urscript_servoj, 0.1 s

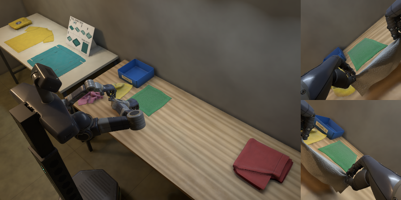R joints 40 97 -112 110 36 -52 91, 524 -111 943, 18 6 -98, 98 12 18, 2, tips 17 33 124, 22 51 126, 6 49 125, -13 47 122, -28 49 109. L joints 34 34 -58 109 14 -81 27, 525 100 942, 17 -7 -98, -97 16 -18, 0, tips 16 -37 125, 22 -52 126, 5 -52 124, -12 -47 122, -28 -49 110. Torso joints 578. Base. Camera -304 -1165 2305, 50 52 -69, 68 -73 -6
servoj([0.7064, 1.6909, -1.9514, 1.9237, 0.6226, -0.9131, 1.5823]) # right
rq_move(250) # right
set_thumb([0.017, 0.033, 0.124]) # right
set_index([0.022, 0.051, 0.126]) # right
set_middle([0.006, 0.049, 0.125]) # right
set_ring([-0.013, 0.047, 0.122]) # right
set_little([-0.028, 0.049, 0.109]) # right
servoj([0.5854, 0.5994, -1.0083, 1.9094, 0.2444, -1.4070, 0.4747]) # left
rq_move(254) # left
set_thumb([0.016, -0.037, 0.125]) # left
set_index([0.022, -0.052, 0.126]) # left
set_middle([0.005, -0.052, 0.124]) # left
set_ring([-0.012, -0.047, 0.122]) # left
set_little([-0.028, -0.049, 0.110]) # left
set_torso([0.578])
set_base([0.000, 0.000, 0.0000])

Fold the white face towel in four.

servoj([0.6971, 1.7008, -1.9402, 1.8866, 0.6098, -0.8913, 1.5778]) # right
rq_move(254) # right
set_thumb([0.019, 0.065, 0.111]) # right
set_index([0.018, 0.031, 0.116]) # right
set_middle([0.005, 0.041, 0.120]) # right
set_ring([-0.013, 0.048, 0.122]) # right
servoj([0.5696, 0.6514, -1.0026, 1.8713, 0.2539, -1.3698, 0.4890]) # left
rq_move(255) # left
set_thumb([0.019, -0.069, 0.110]) # left
set_index([0.019, -0.030, 0.116]) # left
set_middle([0.005, -0.046, 0.121]) # left
set_torso([0.576])
set_base([0.000, 0.000, -0.0002])
